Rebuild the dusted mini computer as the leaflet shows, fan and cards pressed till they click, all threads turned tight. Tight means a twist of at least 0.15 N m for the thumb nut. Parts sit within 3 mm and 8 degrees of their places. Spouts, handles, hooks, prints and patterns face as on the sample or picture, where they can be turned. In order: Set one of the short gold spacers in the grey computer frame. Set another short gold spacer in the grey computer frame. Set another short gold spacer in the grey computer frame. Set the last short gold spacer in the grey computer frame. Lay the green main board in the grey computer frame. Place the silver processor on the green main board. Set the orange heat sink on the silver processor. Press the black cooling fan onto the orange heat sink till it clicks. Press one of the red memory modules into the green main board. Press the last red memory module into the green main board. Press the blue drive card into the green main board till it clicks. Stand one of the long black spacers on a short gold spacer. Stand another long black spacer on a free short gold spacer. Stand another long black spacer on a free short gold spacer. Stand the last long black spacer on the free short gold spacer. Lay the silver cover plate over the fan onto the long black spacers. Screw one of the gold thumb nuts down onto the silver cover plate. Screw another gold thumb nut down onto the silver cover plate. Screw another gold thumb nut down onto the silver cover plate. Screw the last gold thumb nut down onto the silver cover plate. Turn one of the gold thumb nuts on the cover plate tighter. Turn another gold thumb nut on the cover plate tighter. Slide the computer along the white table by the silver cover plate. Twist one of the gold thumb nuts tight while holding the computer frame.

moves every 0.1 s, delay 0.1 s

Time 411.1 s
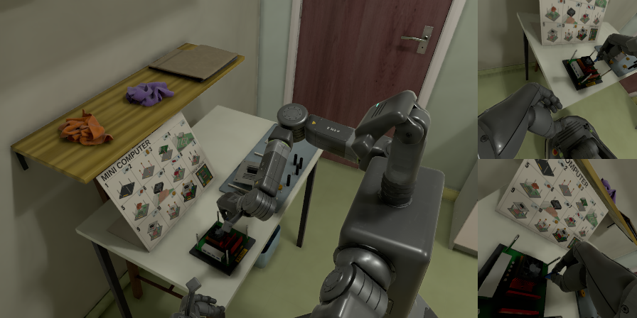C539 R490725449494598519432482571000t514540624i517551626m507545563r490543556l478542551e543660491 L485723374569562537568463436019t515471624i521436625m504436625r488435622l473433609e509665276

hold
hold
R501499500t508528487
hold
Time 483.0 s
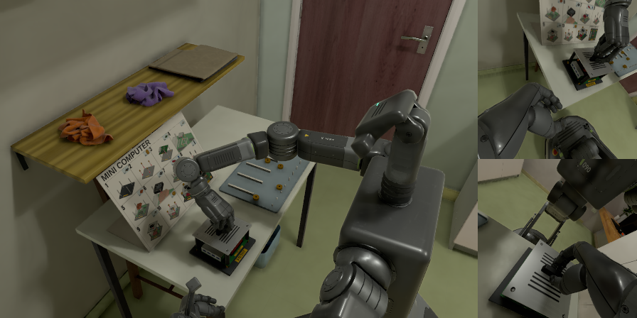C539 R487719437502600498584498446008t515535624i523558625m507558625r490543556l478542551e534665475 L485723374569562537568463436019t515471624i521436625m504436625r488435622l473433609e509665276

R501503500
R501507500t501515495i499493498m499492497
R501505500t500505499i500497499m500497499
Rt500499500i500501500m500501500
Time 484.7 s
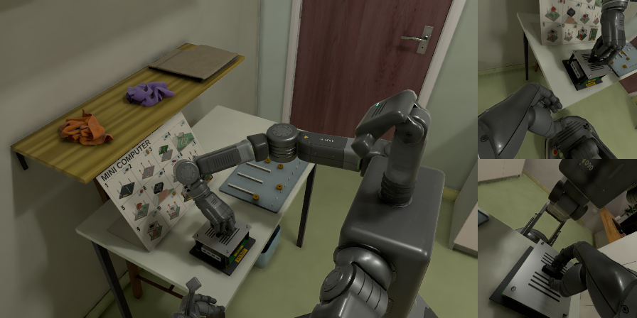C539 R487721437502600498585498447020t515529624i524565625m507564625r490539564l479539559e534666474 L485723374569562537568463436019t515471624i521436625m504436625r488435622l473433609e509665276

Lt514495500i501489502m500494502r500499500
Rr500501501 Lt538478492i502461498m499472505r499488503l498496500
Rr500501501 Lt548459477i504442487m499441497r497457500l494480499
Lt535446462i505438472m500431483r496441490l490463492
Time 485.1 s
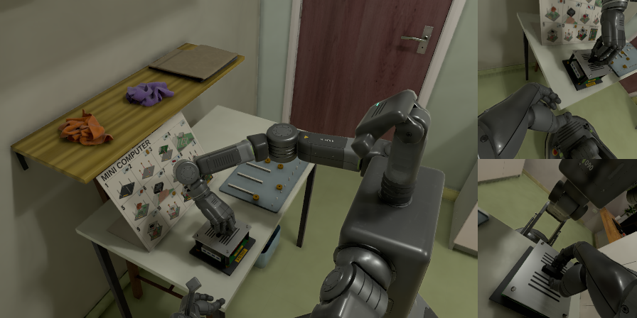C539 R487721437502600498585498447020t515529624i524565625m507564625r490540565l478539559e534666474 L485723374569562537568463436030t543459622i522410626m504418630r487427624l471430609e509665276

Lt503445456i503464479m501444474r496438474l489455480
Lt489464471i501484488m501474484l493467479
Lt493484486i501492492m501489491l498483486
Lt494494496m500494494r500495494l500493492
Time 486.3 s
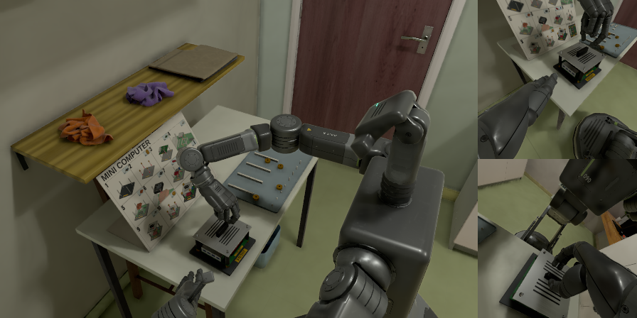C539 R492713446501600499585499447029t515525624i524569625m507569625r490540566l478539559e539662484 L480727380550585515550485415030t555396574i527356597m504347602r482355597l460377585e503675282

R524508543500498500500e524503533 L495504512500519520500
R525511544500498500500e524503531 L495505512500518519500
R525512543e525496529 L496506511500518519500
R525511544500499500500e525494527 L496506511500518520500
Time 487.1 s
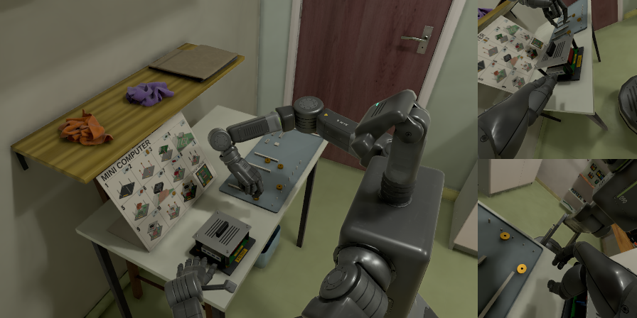C539 R510723481500600500587500451030t515525624i524569626m507569625r490540566l478539559e558662506 L474733388502600501503501400030t555396574i527356597m504347602r482355597l460377585e497683290

R517522529500499500500 L498521516500515515500
R511522519 L500524516500510510500
R505520508 L502523513500504505500
R502514502 L502517508
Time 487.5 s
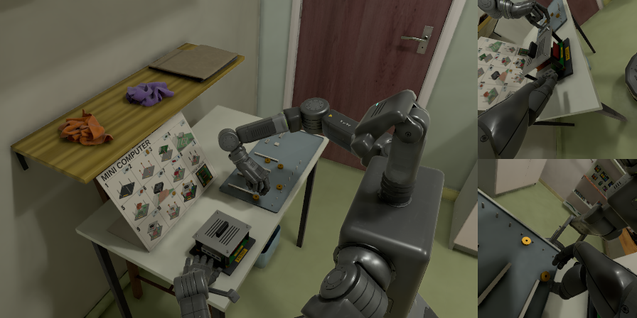C539 R516734492500600499588499452030t515525624i524569626m507569625r490540566l478539559e565667511 L472744395483598502485499401030t555396574i527356597m504347602r482355597l460377585e495692297

R501508500 L501512505
R501503500 L501508503
L502507501
L502509500i500499499
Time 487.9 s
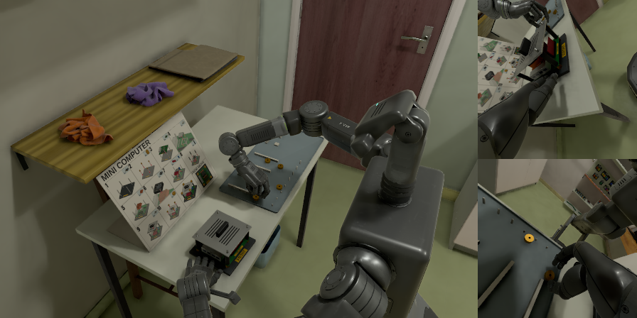C539 R516736492500600500588500452030t515525624i524569626m507569625r490540566l478539559e565668510 L472748397482598503485500401031t555396574i526355596m503345600r482355597l460377585e495694298

L501511500i501499499m501501502
L501512499m502503503
L501512499i501502502
R500499500 L502511499i501503504m503506508
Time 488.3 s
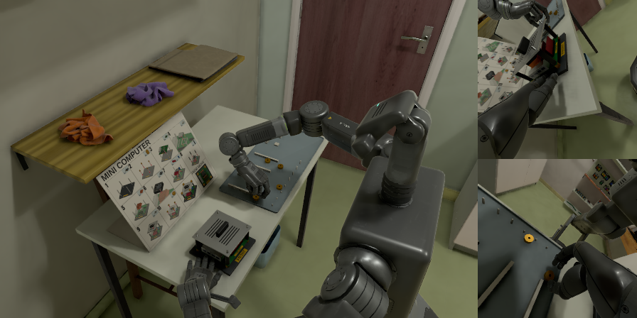C539 R516736492500600500588500452030t515525624i524569626m507569625r490540566l478539559e564668510 L472750397482598506485503401034t555396574i526352591m503342596r482355597l460377585e496695298

L502509499i501505505m503505507
Li502505506m503506508
Li502506507m504508510
Li502509510
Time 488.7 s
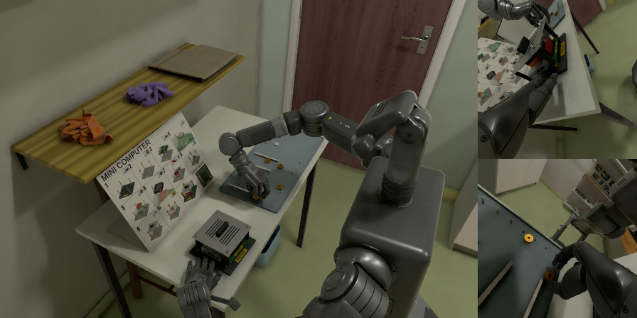C539 R516736491500600500588500452030t515525624i524569626m507569625r490540566l478539559e564668510 L472750398482598508485505401034t555396574i526352591m503342596r482355597l460377585e497695297

Li502510511m504509511
R500500501 Li502510511m504510511
Li502511512m504511512
Li501511513m504512513
Li501512513m504511512
Li502511512m504511512
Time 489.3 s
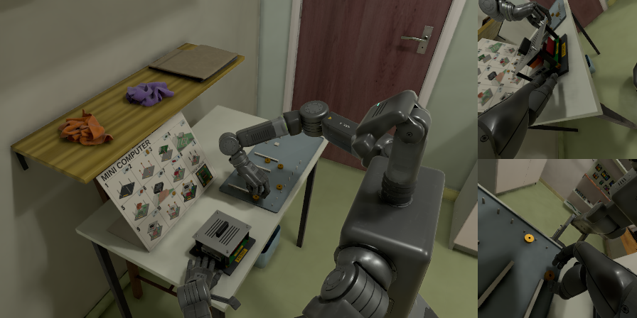C539 R516736492500600500588500452030t515525624i524569626m507569625r490540566l478539559e564668510 L472750398483598509485506401032t555396574i527355594m504344599r482355597l460377585e497695297

Li502508509m504512512
R499503500 Li502509509m504512513
R498508500500499500500 Li502509510
R498512500 Lm504513513
R499512500 Lm504513514
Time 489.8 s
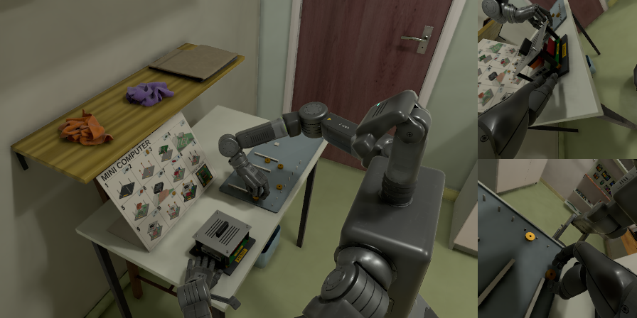C539 R516739492500600500588500452030t515525624i524569626m507569625r490540566l478539559e564669510 L472750398482598509485506401031t555396574i527355595m504345600r482355597l460377585e497695297

R500508501 Li501510511m504514514
R500504501 Li501511511
Re500496500 Lm504512512
Lm504513512
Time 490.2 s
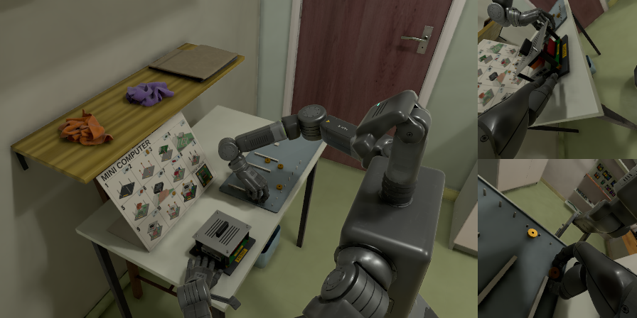C539 R516742492500600500588500453030t515524624i524569626m507569625r490540566l478539559e563672509 L472749399482598510485507401030t555396574i527356596m504346601r482355597l460377585e497695297

R500499500t500506500i500495500m500495500 Li501510510m504513512
Lm504514513
Ri500494500m500495500 Li501510511
Rt500504500i500494500m500495500
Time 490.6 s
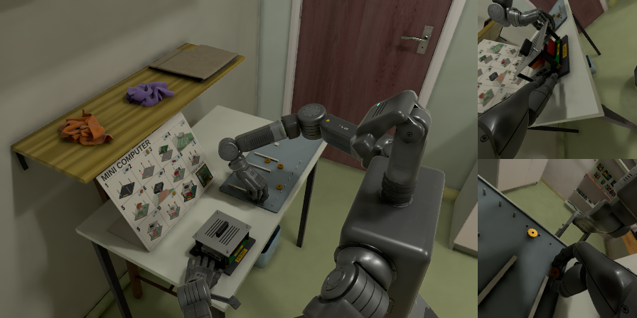C539 R516742492500600500588500453021t515529624i524565626m507565625r490540566l478539559e563671509 L472749399482598510485507401030t555396574i527356596m504346601r482355597l460377585e497695297

Rt500504500i500494500m500495500 Li501511511
Rt500499500i500500499m500495500 Li501510510
Rt501503499i500497499m500499499
Rt501509498i499495499m499498499r500500499 Li501509509
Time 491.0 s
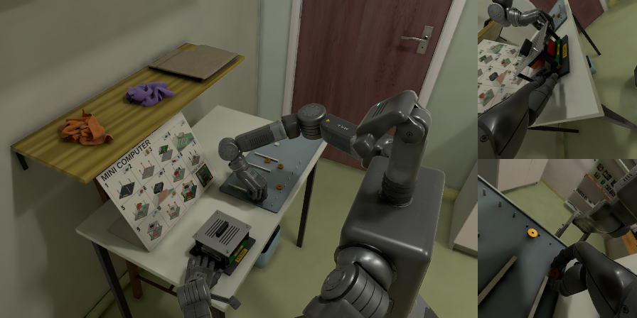C539 R516742492500600500588500453018t514528625i524563626m507561626r490540566l478539559e563670509 L472749399483598510485507401030t555396574i527356597m504346601r482355597l460377585e497695297

Rt501514496i499493498m499497498r500500497l501500497
Rt501511497i499494498 Li501510509
R500496500i499493498m500496498r500500497
R500488500r500500497l501500498 Li500511510m505514514
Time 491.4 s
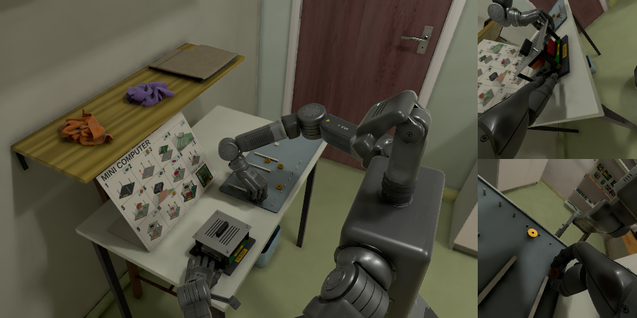C539 R516742492500600500588500453016t514531624i524562626m506561625r490540563l479539557e563670509 L472749399483598510485507401030t555396574i527356596m504346601r482355597l460377585e497695297

R500483500t502510497l501500498
R499484500t502511497r500500497l500500498 Li500511511
R499488500l500500498 Li500512511
Ri498492498r500501497l500500498 Li500511511m505513513
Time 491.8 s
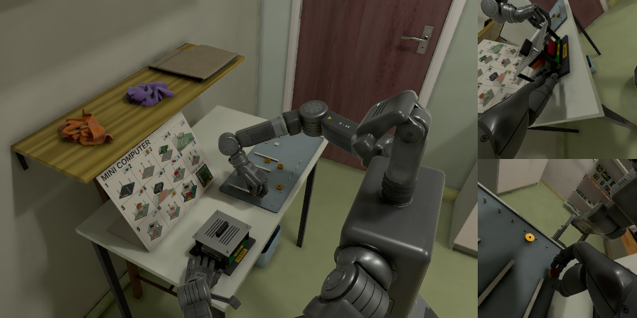C539 R516736492500600500588500453016t514531624i524562626m506561625r490540560l479540554e564668510 L472749399482598510485507401030t555396574i527357597m504346602r482355597l460377585e497695297

R500498500l500501498
Rt502512497l500501498 Li500511511m504514513
Rr499501499 Li500511511m504515513
Ri499492497m500496498r499501499l500501499
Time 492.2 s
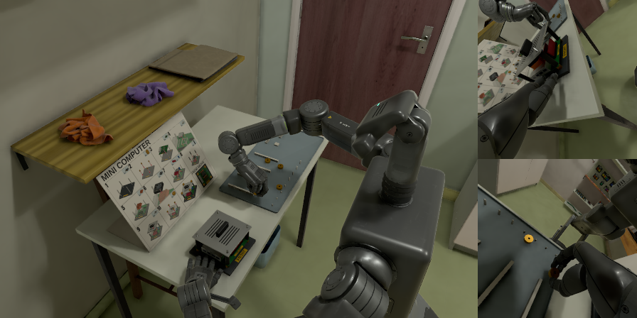C539 R516735492500600500588500453016t514531624i524562626m506561625r490541557l479540552e564667510 L472749399482598510485507401030t555396574i527357597m504347602r482355597l460377585e497695297

Lm505514512
R499500499t502513496r500501499l500501499
hold
Rt502514496r500501499 Li500510510m504514513
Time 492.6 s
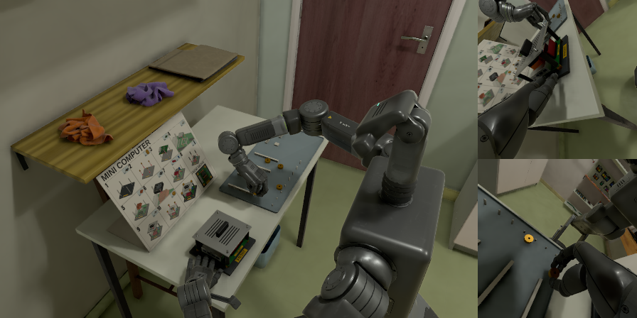C539 R516735492500600500588500453015t514531624i524562626m506561625r490542556l478542551e564667510 L472749399482598510485507401029t555396574i527357597m504347602r482355597l460377585e497695297

Ri498491497
hold
R500498500
R499491497
R498483493
R496477482501501500500 Lm505515514
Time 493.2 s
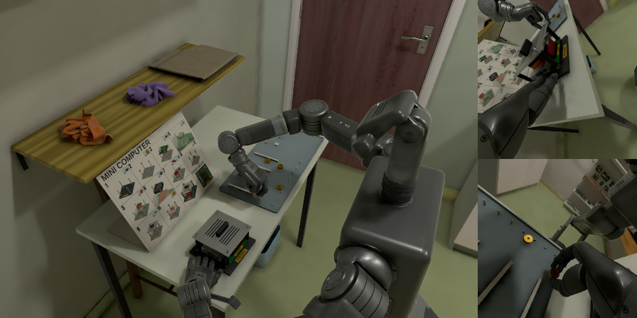C539 R515733491500600500588500453015t514531624i524562626m506561625r490543556l478542551e564666510 L472749399482598510485507401030t555396574i527357597m504347602r482355597l460377585e497695297

R495473470e493486496
R492473458501502499500e487486491
R491476452e482490487 Lm505514514
R491479449500502499500e481492485
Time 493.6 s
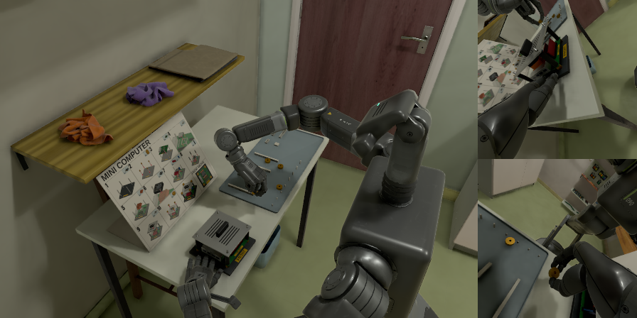C539 R513723479500600501587500451015t514531624i524562626m506561625r490543556l478542551e561662508 L472749399482598510485507401029t555396574i527357597m504347602r482355597l460377585e497695297

R490479448500503499500e479492482
R490481449500503499500e478492480 Lm505513513
R491484452500502499500 Lm505513512
R492491457500502500500 Lm505513512
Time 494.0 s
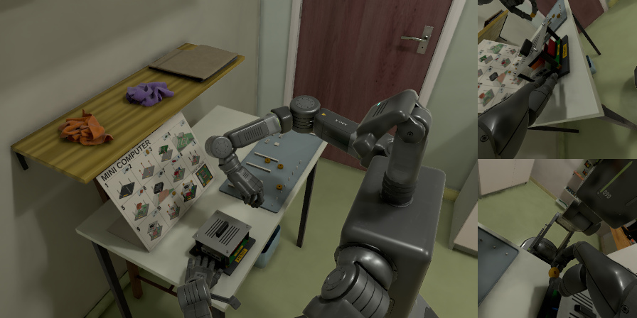C539 R509714457502600502585499448015t514531624i524562626m506561625r490543556l478542551e552658500 L472749399482598510485507401030t555396574i527356597m504346602r482355597l460377585e497695297

R493499465500502500500
R496509478 Lm505514513
R498515490
R500515498e497505497
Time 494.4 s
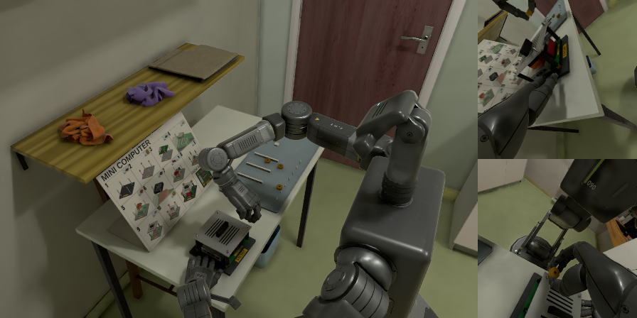C539 R507714442503600503584499446015t514531624i524562626m506561625r490543556l478542551e545659493 L472749399482598510485507401030t555396574i527356597m504346602r482355597l460377585e497695297

R500510500 Lm505515513
R500504501
hold
Lm504515514
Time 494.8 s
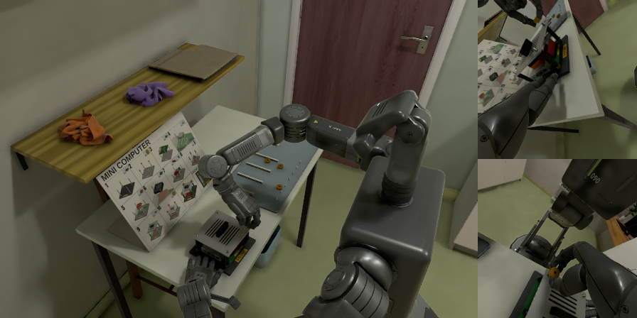C539 R506718441503600502584499446015t514531624i524562626m506561625r490543556l478542551e544661492 L472749399482598510485507401030t555396574i527356597m504347602r482355597l460377585e497695297

hold
R500500500
R499502500501500499500 Li500511511
R499504501
R500505501501501499500
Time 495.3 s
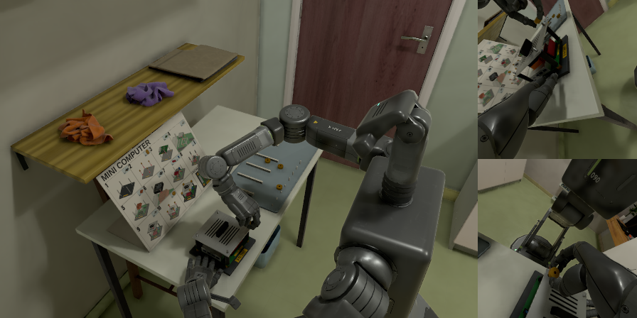C539 R506719441503600503584499446015t514531624i524562626m506561625r490543556l478542551e544661492 L472749399482598510485507401030t555396574i527356597m504347602r482355597l460377585e497695297

R500506501
R500505501
R500505501 Lm505515514
Li500511510
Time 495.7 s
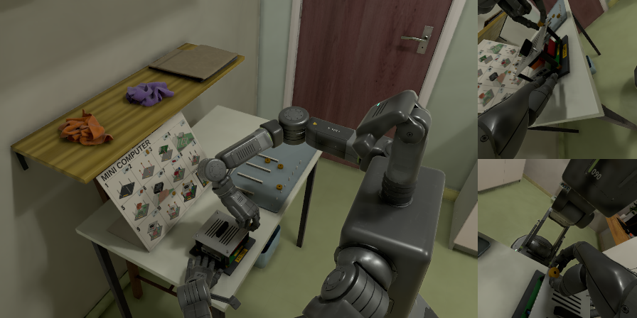C539 R506721441504600504584499445015t514531624i524562626m506561625r490543556l478542551e544663491 L472749399483598510485507401030t555396574i527356597m504347602r482355597l460377585e497695297

hold
hold
hold
R501500501498500502500t501507499i499495499m500498500 Li500511511
R502499501496500504500t500499500i500499500m500499500
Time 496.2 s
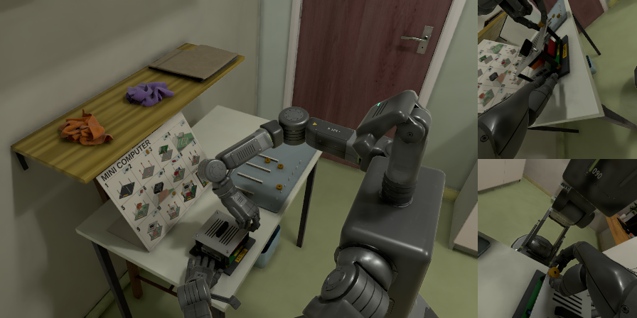C539 R506722441504600503584499445015t514531624i524562626m506561624r490543556l478542551e544663491 L472749399482598510485507401029t555396574i527357597m504347602r482355597l460377585e497695297

Ri500501500m500501500
R501499501499500501500t500499500i500502500m500502500
R503497499t500499500i500503500m500503500
R506496498t500498500i500503500m500503500
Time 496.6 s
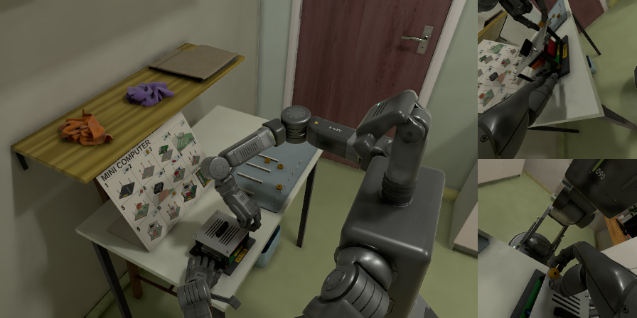C539 R507721441500600500584500445021t514527625i524564626m506563625r490543556l478542551e546663494 L472749399483598510485507401030t555396574i527357597m504347602r482355597l460377585e497695297

R509497501t501497499i500505500m500505500r500500503l500499503
R511499504t502499499r500499503
R513499503t503502499r500498507l501498506 Li500511510
R514499500t503505499m500502500r500499504l500499504e506497507 Lm504514514
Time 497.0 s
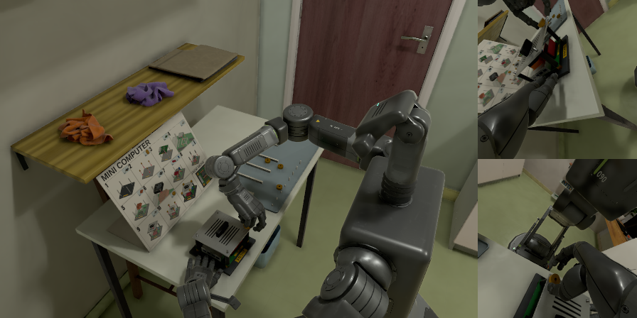C539 R511721442500600500584500445034t514519625i524569626m506567625r490541560l478540554e548663497 L472749399483598510485507401029t555396574i527357597m504347602r482355597l460377585e497695297

R513499495t502507499l500500503e504497504
R509499490t501508499r500500502l500500502e500499500 Li500511511
R504500486t499508499 Lm504513513
R499500485t496507499r500500502 Lm504515514
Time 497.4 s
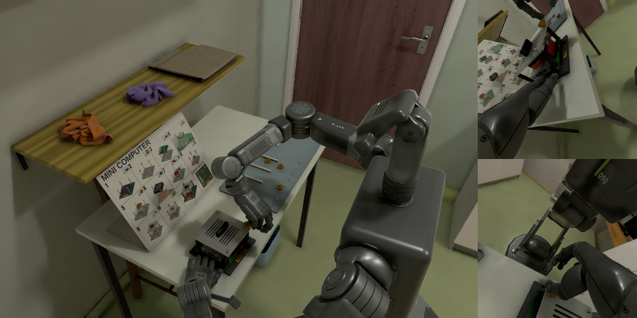C539 R515721439500600501583500445030t522524624i524569626m506569625r490541563l478540558e549662498 L472749399482598510485507401029t555396574i527357597m504347602r482355597l460377585e497695297

R493500486t492505499r500500502l501500501 Li500510510
R489500491
R487501497t497498501 Lm505515514
R487500502t498496501l500499501
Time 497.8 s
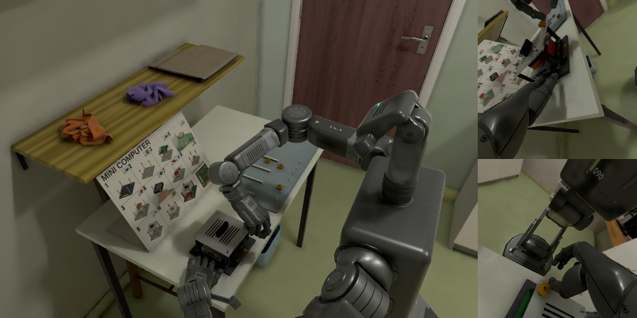C539 R511721435500600500584500445025t514529623i524569626m506569625r490541565l479540559e545663494 L472749399482598510485507401030t555396574i527357597m504347602r482355597l460377585e497695297

R489500507t500496501 Lm505515514
R492500511t501495501
R497500513t502495501 Lm505515513
R501500515t503496501e506496507
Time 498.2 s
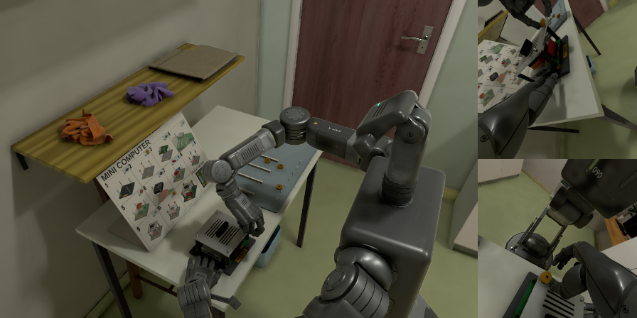C539 R508721438500600500584500445029t512525624i524569626m506569625r490541565l478539560e545663493 L472749399482598510485507401030t555396574i527357597m504347602r482355597l460377585e497695297

R506500514t505498501 Lm505514513
R511500510
R514500504t505503500
R514500499
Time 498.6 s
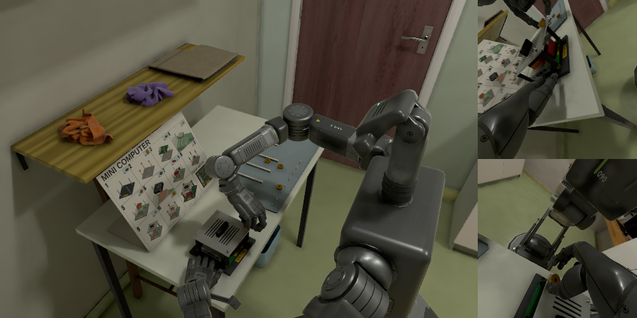C539 R511721442500600500584500445034t516520625i524569626m506569625r490541565l478539560e547662496 L472749399482598510485507401030t555396574i527357597m504346602r482355597l460377585e497695297

R512500494t501505499
R508499490t499507499 Lm504514513
R503499487
R498500486t495504499
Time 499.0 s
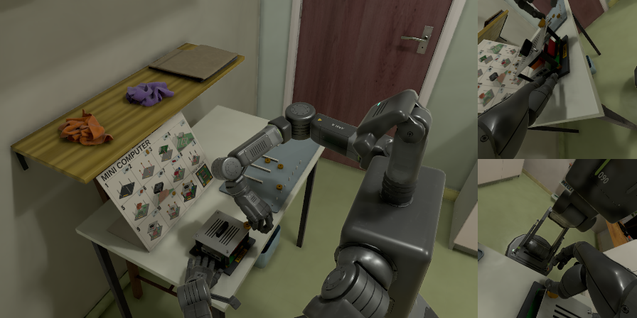C539 R515721439500600500584500445029t520525625i524569626m506569625r490541565l478539560e549663498 L472749399482598510485507401030t555396574i527357597m504347602r482355597l460377585e497695297

R493500488t494502499
R489499491t493500499e491498490
R487500496t495497500e492497491
R486500502t496495501
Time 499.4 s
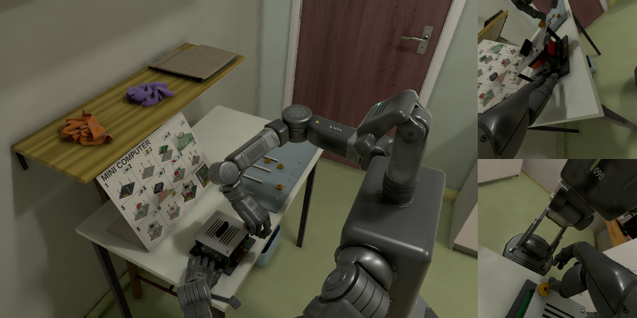C539 R511721435500600500584500445025t514529623i524569626m506569625r490541565l478539560e545663494 L472749399482598510485507401030t555396574i527357597m504347602r482355597l460377585e497695297

R488500507t500496501
R492500511 Lm505514513
R497500513t502497501
R500500514t503497501
